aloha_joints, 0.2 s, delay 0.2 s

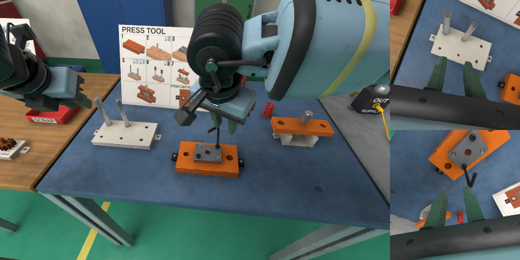R joints 134 12 -94 98 -89 96 -67, 493 -26 175, 26 -17 -95, 49 87 -3, 28. L joints 132 69 -87 128 74 -87 -113, 493 323 206, 54 8 -84, 15 -99 0, 28. Torso joints 401. Base. Head 7 46. Camera 196 10 456, 69 8 -72, 12 -99 0
[2.305, 1.212, -1.521, 2.238, 1.288, -1.515, -1.969, 0.25, 2.342, 0.213, -1.637, 1.708, -1.562, 1.681, -1.169, 0.25, 0.401, 0.000, 0.000, 0.000, 0.120, 0.798]

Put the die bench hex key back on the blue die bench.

[2.304, 1.211, -1.522, 2.238, 1.287, -1.515, -1.968, 0.25, 2.380, 0.318, -1.727, 2.091, -1.889, 1.551, -1.350, 0.25, 0.401, 0.000, 0.000, 0.000, 0.118, 0.797]
